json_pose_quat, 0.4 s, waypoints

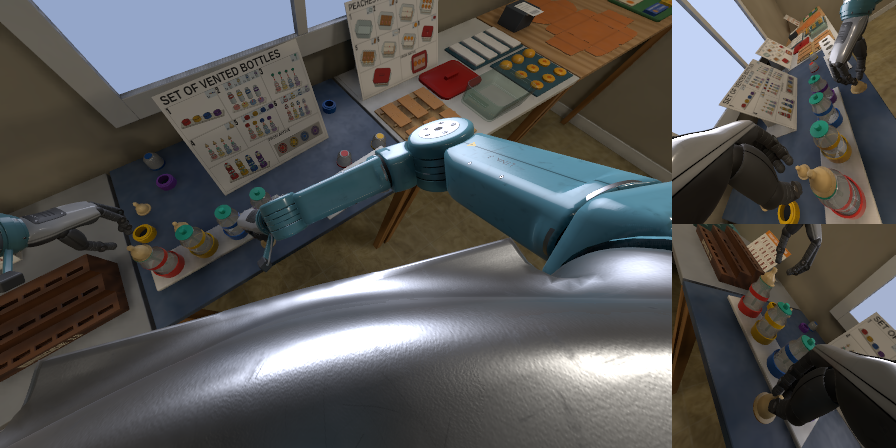R 356 114 88, 0 0 -100, 69 73 0, 4, tips 16 36 124, 21 54 126, 4 55 126. L 390 399 182, 0 0 -100, -80 59 0, 24, tips 15 -27 124, 22 -66 126, 4 -66 125. Base. Camera 95 -15 644, 41 -10 -91, -25 -97 0
{"right": {"position": [0.356, 0.114, 0.088], "rotation": [0.002, 0.370, 0.929, 0.001], "gripper": 0.004, "thumb": [0.016, 0.036, 0.124], "index": [0.021, 0.054, 0.126], "middle": [0.004, 0.055, 0.126]}, "left": {"position": [0.390, 0.399, 0.182], "rotation": [0.002, 0.450, -0.893, 0.000], "gripper": 0.024, "thumb": [0.015, -0.027, 0.124], "index": [0.022, -0.066, 0.126], "middle": [0.004, -0.066, 0.125]}, "base": [0.000, 0.000, 0.000]}

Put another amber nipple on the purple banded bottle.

{"right": {"position": [0.393, 0.112, 0.174], "rotation": [0.003, 0.429, 0.903, -0.002], "gripper": 0.000, "thumb": [0.016, 0.043, 0.122], "index": [0.021, 0.049, 0.124], "middle": [0.004, 0.051, 0.124]}, "left": {"position": [0.485, 0.442, 0.142], "rotation": [0.003, 0.592, -0.806, -0.002], "gripper": 0.025, "middle": [0.005, -0.067, 0.125]}}
